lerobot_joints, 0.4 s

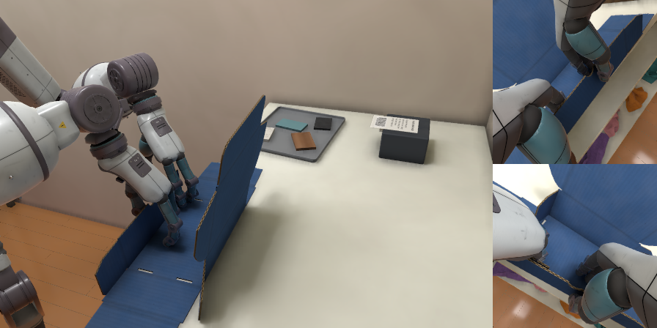R joints 80 -6 -88 91 42 -89 67, 474 355 844, -27 -15 -95, 84 44 -31, 45, tips 25 63 147, 30 130 153, 4 128 154. L joints -1 21 32 133 35 -92 -1, 389 458 840, -16 -2 -99, -98 -10 16, 119, tips 21 14 152, 29 -131 153, 6 -130 154. Torso joints 496. Base. Camera 1113 105 1370, -65 54 -53, 66 75 -5
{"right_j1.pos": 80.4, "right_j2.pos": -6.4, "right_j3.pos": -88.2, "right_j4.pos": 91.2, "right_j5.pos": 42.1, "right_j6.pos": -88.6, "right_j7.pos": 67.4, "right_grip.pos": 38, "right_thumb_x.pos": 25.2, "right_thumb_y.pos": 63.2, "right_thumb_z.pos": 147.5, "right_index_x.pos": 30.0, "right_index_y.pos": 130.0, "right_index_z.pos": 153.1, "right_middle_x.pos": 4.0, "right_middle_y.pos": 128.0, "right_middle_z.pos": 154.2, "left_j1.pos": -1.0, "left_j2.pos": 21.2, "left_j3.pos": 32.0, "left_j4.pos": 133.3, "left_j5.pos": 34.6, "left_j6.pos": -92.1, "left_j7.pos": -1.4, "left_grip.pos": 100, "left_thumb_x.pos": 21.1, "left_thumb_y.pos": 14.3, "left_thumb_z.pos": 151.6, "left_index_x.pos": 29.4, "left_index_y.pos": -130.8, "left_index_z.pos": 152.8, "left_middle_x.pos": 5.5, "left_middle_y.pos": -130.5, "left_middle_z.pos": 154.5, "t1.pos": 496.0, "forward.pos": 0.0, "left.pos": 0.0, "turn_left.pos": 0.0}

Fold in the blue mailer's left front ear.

{"right_j1.pos": 79.6, "right_j2.pos": -6.9, "right_j3.pos": -87.8, "right_j4.pos": 88.4, "right_j5.pos": 45.0, "right_j6.pos": -89.0, "right_j7.pos": 65.9, "right_grip.pos": 25, "right_thumb_x.pos": 26.4, "right_thumb_y.pos": 68.6, "right_thumb_z.pos": 145.1, "right_index_x.pos": 30.1, "right_index_y.pos": 130.1, "right_index_z.pos": 153.1, "right_middle_x.pos": 3.2, "right_middle_y.pos": 123.5, "right_middle_z.pos": 156.8, "left_j1.pos": -0.3, "left_j2.pos": 24.4, "left_j3.pos": 34.6, "left_j4.pos": 130.4, "left_j5.pos": 40.6, "left_j6.pos": -91.5, "left_j7.pos": -7.1, "left_grip.pos": 100, "left_thumb_x.pos": 21.2, "left_thumb_y.pos": 14.2, "left_thumb_z.pos": 151.7, "left_index_x.pos": 29.9, "left_index_y.pos": -128.6, "left_index_z.pos": 153.9, "left_middle_x.pos": 5.5, "left_middle_y.pos": -129.9, "left_middle_z.pos": 154.4, "t1.pos": 495.8, "forward.pos": 0.0, "left.pos": 0.1, "turn_left.pos": 0.0}
